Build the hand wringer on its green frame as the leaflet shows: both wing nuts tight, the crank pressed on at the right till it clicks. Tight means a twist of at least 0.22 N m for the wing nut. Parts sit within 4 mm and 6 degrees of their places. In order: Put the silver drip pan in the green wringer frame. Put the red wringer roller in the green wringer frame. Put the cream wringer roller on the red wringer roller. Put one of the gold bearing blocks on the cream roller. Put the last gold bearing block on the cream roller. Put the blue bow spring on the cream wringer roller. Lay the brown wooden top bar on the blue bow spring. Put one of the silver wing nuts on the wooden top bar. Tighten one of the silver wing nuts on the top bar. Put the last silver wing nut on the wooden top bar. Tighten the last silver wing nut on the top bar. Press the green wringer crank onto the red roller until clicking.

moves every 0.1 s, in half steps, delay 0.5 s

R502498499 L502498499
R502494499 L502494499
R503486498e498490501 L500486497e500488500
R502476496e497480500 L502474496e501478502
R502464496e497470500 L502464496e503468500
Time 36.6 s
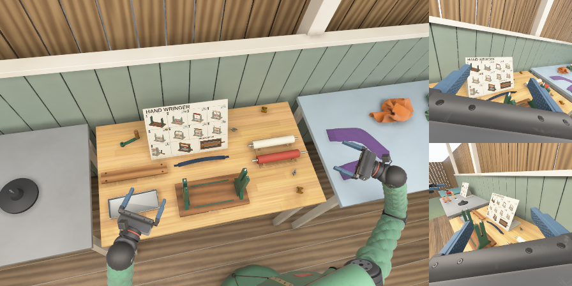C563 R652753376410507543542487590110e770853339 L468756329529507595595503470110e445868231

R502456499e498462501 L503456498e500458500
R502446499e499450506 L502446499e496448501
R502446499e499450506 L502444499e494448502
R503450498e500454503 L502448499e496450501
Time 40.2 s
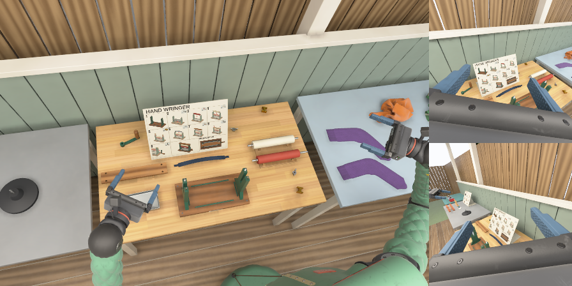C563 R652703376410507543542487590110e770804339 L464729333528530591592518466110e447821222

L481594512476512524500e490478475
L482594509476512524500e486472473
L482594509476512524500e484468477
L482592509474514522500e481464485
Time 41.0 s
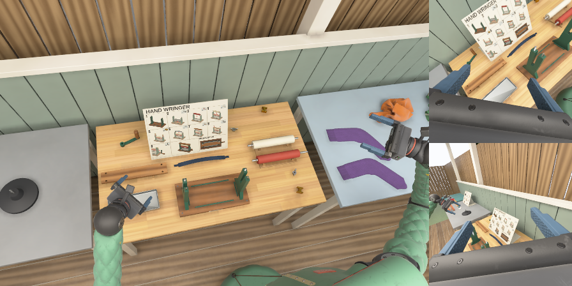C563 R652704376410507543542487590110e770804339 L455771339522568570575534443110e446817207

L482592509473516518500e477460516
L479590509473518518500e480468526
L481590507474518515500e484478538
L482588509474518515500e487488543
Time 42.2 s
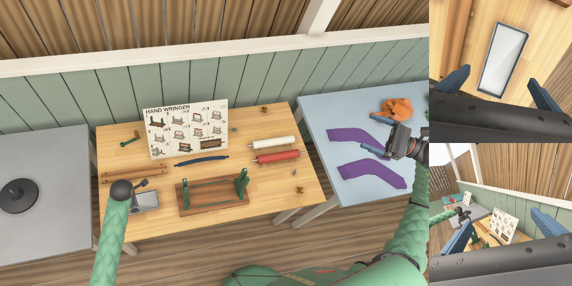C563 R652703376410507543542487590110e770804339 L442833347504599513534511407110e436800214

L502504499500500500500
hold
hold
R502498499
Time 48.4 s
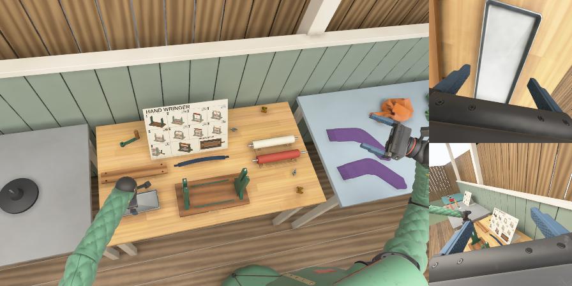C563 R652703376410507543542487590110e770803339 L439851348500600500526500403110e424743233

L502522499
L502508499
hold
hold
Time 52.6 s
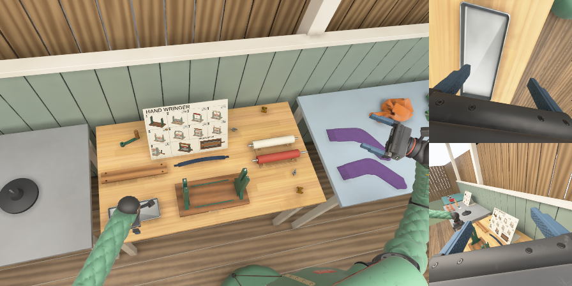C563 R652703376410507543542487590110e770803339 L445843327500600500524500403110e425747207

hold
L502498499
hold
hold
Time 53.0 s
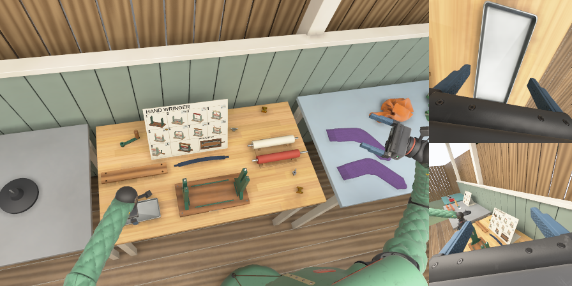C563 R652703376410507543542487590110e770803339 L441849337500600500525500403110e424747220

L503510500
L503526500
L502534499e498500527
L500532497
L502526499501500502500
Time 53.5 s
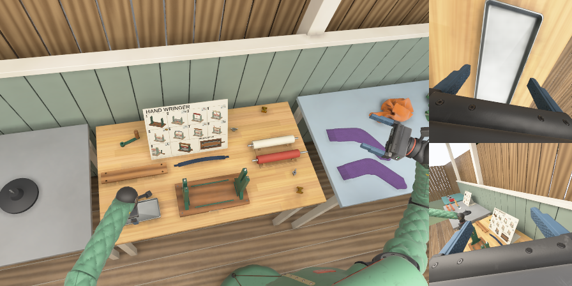C563 R652703376410507543542487590110e770803339 L441851337500600500525500403110e424747222

L502520499
L502508499
hold
L503496498
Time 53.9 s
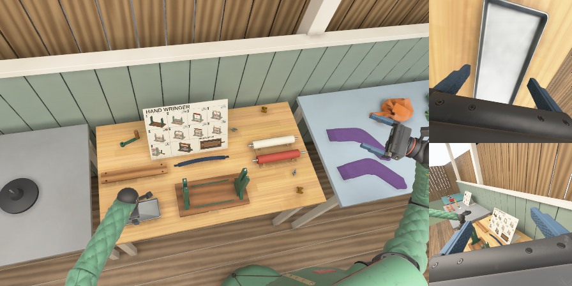C563 R652703376410507543542487590110e770803339 L441856338500600500525500403110e424748224

L503496498500500500483
hold
hold
hold
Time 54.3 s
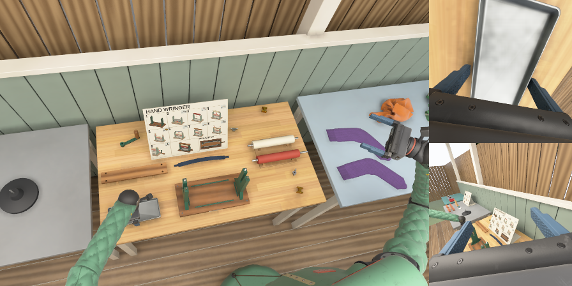C563 R652703376410507543542487590110e770803339 L441861338500600500525500403110e424748226

hold
hold
L502496499500500500504
hold
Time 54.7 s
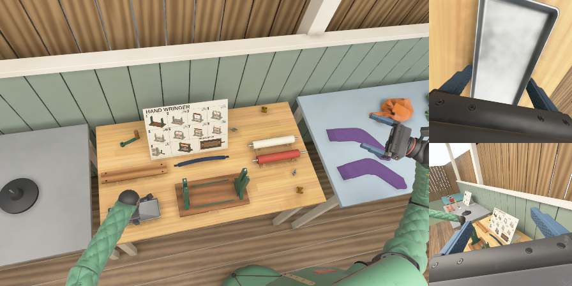C563 R652703376410507543542487590110e770803339 L441861337500600500525500403100e424748226

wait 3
L502476496
L504452492
L509436473
L514430449
L519438427
L530450414
L551458422
L575464440
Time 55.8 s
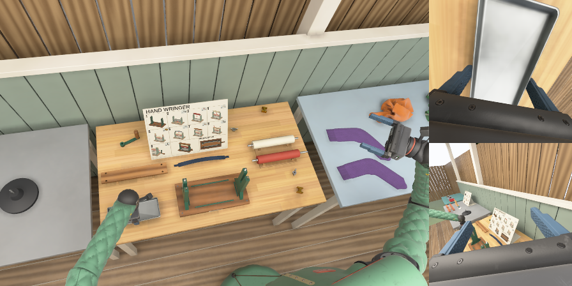C563 R652703376410507543542487590110e770803339 L442857337500600500525500403100e424748223

L593476473
L605488502500502500500
L609496520
L611496523499502498500e484492583
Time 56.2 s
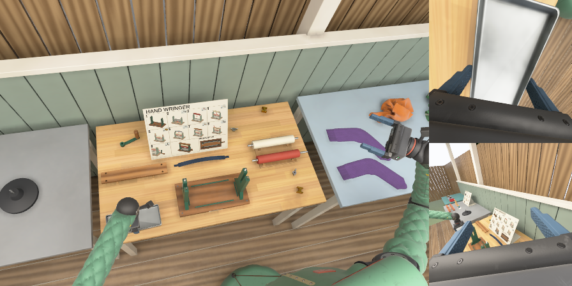C563 R652703376410507543542487590110e770803339 L445845323500600501525501403100e426748204

L608496522e485488595
L608494522
L608494522
L608496522500502500500
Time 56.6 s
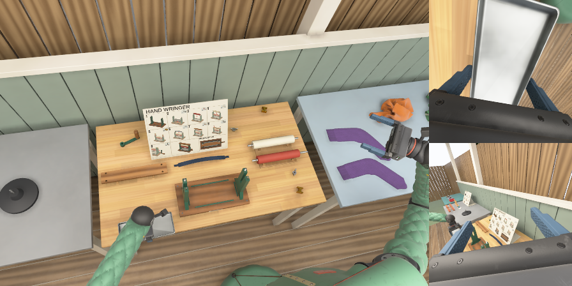C563 R652703376410507543542487590110e770803339 L464840316499600501525501403100e426748201

L607498524e503494624
L610496524e508492628
L607494524e513494629
L610496524502502499500
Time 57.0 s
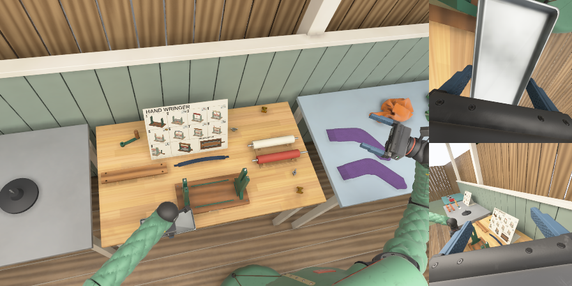C563 R652704376410507543542487590110e770803339 L487840321500600500524500403100e424746218

L605496525
L604500526e537508633
L585508541e541506625
L563518555500502500500
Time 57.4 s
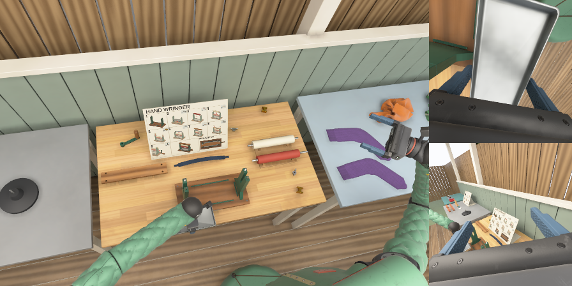C563 R652703376410507543542487590110e770803339 L509840326499600500524500403100e424745242

L529520551
L506516541
L495508519
hold
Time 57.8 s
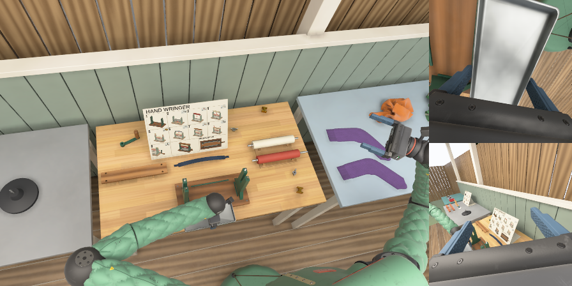C563 R652703376410507543542487590110e770803339 L532840331500600500523500403100e430746269

hold
L499496498
hold
hold
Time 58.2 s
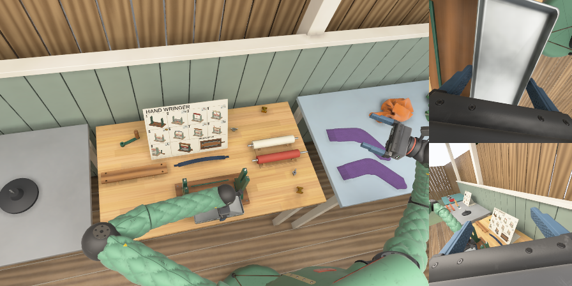C563 R653704377410507543542487590110e770803339 L541845342499600500522500402100e436748285

L498498497
L496498498
hold
hold
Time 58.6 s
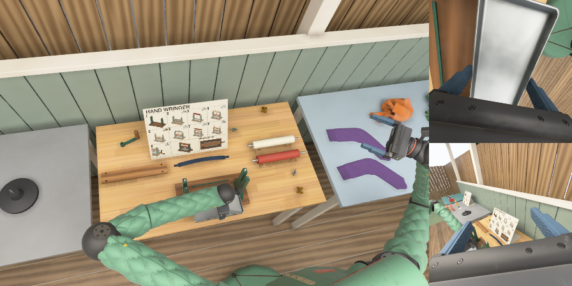C563 R653703376410507543542487590110e770803339 L541845343500600500522500402100e437749285

hold
L495498519
L489500541
L486500557e515498529
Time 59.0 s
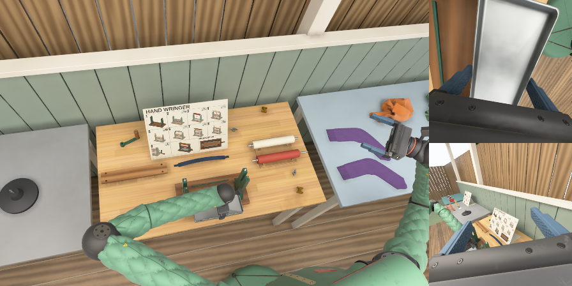C563 R653704376410507543542487590110e770803339 L540846343500600500522500402100e436749285

L485500562e514492532
L485502565500500500500
L487506555
L489514539
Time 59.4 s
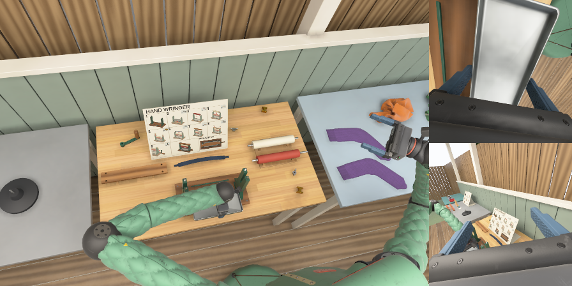C563 R653703376410507543542487590110e770803339 L540846346500600500522500402100e437749286

L493528521
L496532508
L497528500
L498522497
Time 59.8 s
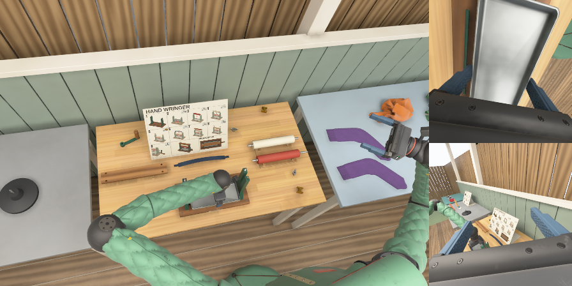C563 R653704376410507543542487590110e770803339 L537847360500600500522500402100e440748291

L500518497
L500508497
hold
hold
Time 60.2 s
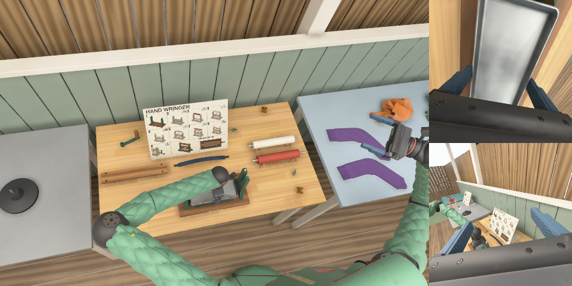C563 R652704376410507543542487590110e770803339 L536853364500600500522500402100e441751294

hold
R494518502501498494460 L499498498500500500510
R487542510501498489460 L499494498
R480568520499496483460 L496476501e504488505
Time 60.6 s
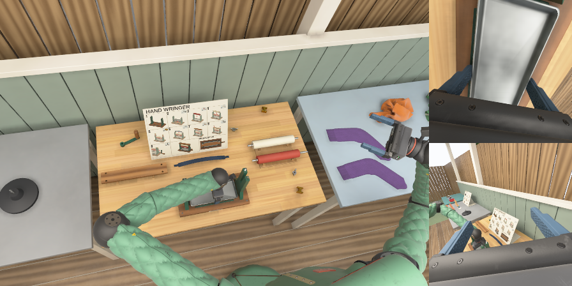C563 R653704376410507543542487590110e770803339 L536857364500600500522500402100e442753295

R477586526498496478460 L491456507500500497472e498476497
R475598527500494474479 L472452526502500493500e493478488
R472606529499494473500 L453460547503500490500e490492480
R472598529500494474500 L437468566503500485500e490494480
R472602529500492474500 L429480575504500482500
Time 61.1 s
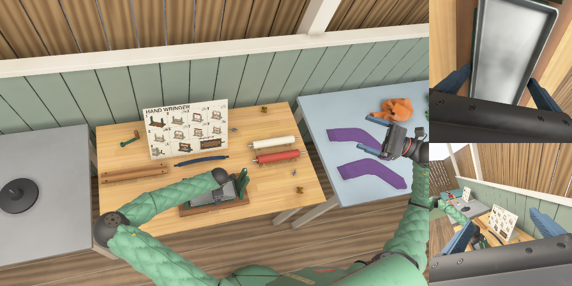C563 R651710378410512542540484590095e771805338 L536856364500600500522500402110e442753295

R475604530498492474500 L423488574505500484500
R475600530499492473500 L419484572505500484500
R476604528499492473500 L412488560505500484500
R476600528499490476500 L408488548507500482500
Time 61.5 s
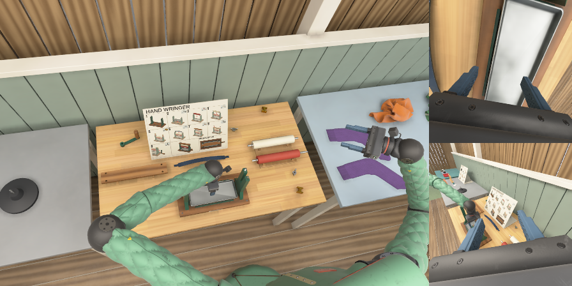C563 R646731385412528538532478592064e772808333 L529847372505600501522500402082e439749291

R476600528499490476500 L400490537505500481500e489516473
R476600528499490476500e471516518 L395494521505498481500e488514471
R476598528499490476500e467520523 L395494505507498482500
R476602528499490476500e464520525 L393496492505500484500
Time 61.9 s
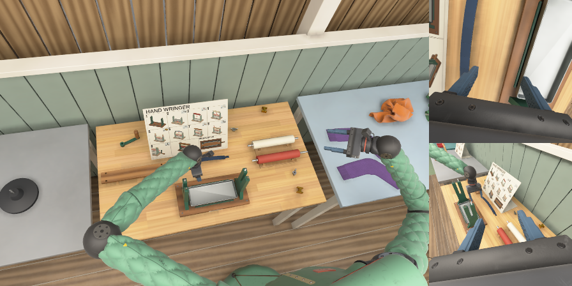C563 R640754392417545532522473594064e772810331 L512844389518598503522499402082e437749286

R478598530499490476500e464518528 L393496486505500484500
R480600530499488476500e459520529 L395496482505500484500
R479600529497488477500 L396500480503500485500
R480600530497488477500 L395494482505500484500
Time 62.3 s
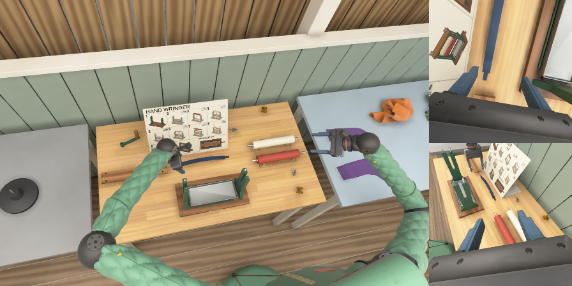C563 R635777399424559525509472596064e770811332 L491843396531595507522500403082e434752279

R480598530497488477500 L398496480505500484500
R482596529497488477500 L397498481503500485500
R484592525497490480500 L405506482503500485500e505520514
R487584520498492484500 L419514484503500488500
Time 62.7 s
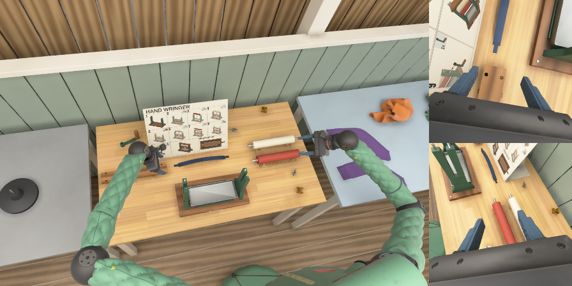C563 R630799406434573518496473596064e764815337 L467843393543590510522500402082e430755268

R493568511498494491500 L450524491502500493500
R500548503e480522497 L481532495
R506522501e486518498 L498522497500500500500
Re487510503
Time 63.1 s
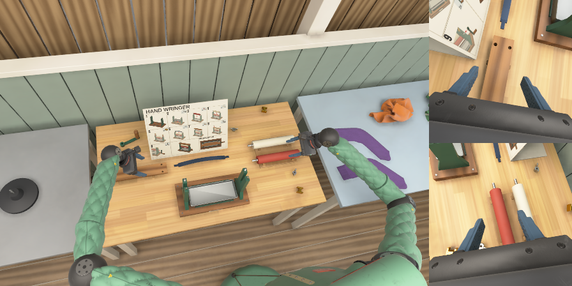C563 R625821413445583510483477596064e756818342 L445843390554583512522500402082e429759262

R502496499
hold
R502498499
hold
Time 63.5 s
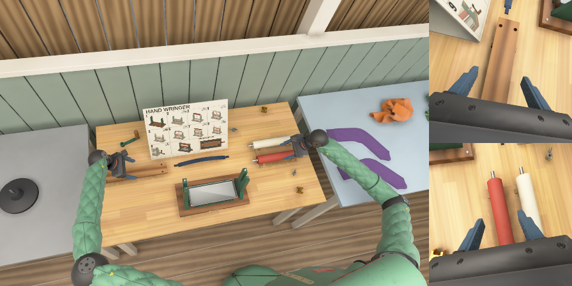C563 R623834415450586507478480595064e752822343 L435850388558580513522500402082e429763263

R504496499 L506494498
R504494499 L507494499
R503494498
L504496499
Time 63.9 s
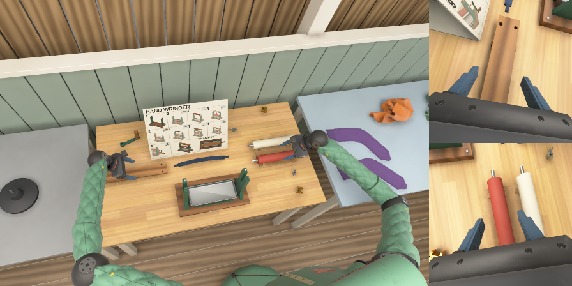C563 R623835415450586507478479595064e751822343 L435850388558580513522500402082e430763263

hold
hold
Re495494509
Re506472518
Re517454525
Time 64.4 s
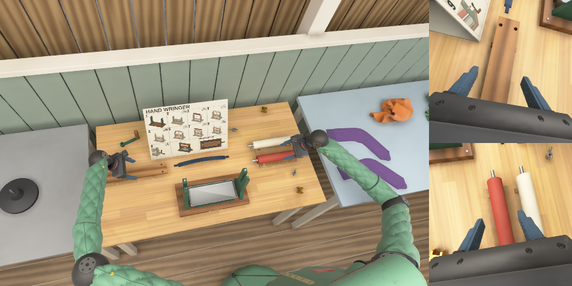C563 R624834415450586507479479595064e752822342 L436850388558580513522500402082e430763263

Re521446527
R504498499500500500500e518446527
Re515446526
R502496499e511450524
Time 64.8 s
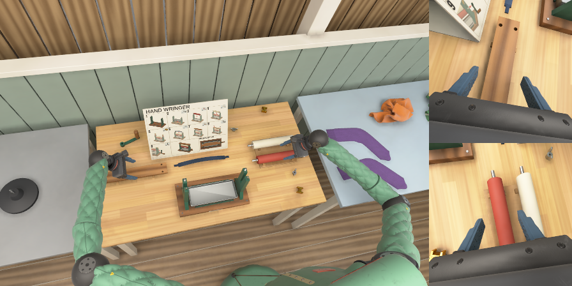C563 R624834415450586507479479595064e752822343 L436850388558580513522500402082e430763263

Re508452524
Re507452522
Re504454522
Re504454522
